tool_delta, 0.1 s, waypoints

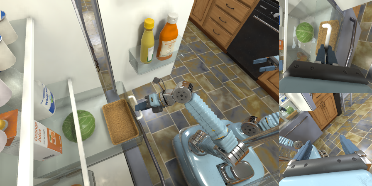R 829 672 670, -91 41 10, 21 26 94, 94. L 11 588 295, -75 66 1, 63 73 27, 12. Camera 721, 2 84 54, 100 -2 0

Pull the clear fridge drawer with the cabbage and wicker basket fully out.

R500500500500500500500 L509530470499502501488
